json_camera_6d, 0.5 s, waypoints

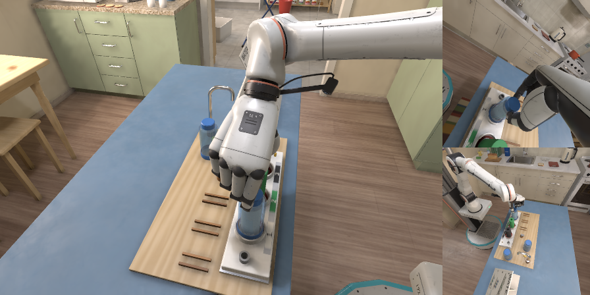R 63 94 538, 1 75 66, -39 61 -69, 21, tips 21 36 176, 21 94 178, 9 62 102, -14 57 90, -30 56 82. Base. Camera 606, -2 -75 -66
{"arm": {"position": [0.063, 0.094, 0.538], "rotation": [0.921, 0.251, -0.299, -0.390, 0.615, -0.685], "gripper": 0.021, "thumb": [0.021, 0.036, 0.176], "index": [0.021, 0.094, 0.178], "middle": [0.009, 0.062, 0.102], "ring": [-0.014, 0.057, 0.090], "little": [-0.030, 0.056, 0.082]}, "base": [0.000, 0.000, 0.000]}

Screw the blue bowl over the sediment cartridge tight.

{"arm": {"position": [0.064, 0.094, 0.539], "rotation": [0.565, 0.545, -0.619, -0.825, 0.385, -0.414], "gripper": 0.006, "thumb": [0.022, 0.048, 0.174], "index": [0.023, 0.082, 0.175], "middle": [0.009, 0.062, 0.093], "ring": [-0.014, 0.059, 0.083], "little": [-0.030, 0.058, 0.075]}, "base": [0.000, 0.000, 0.000]}
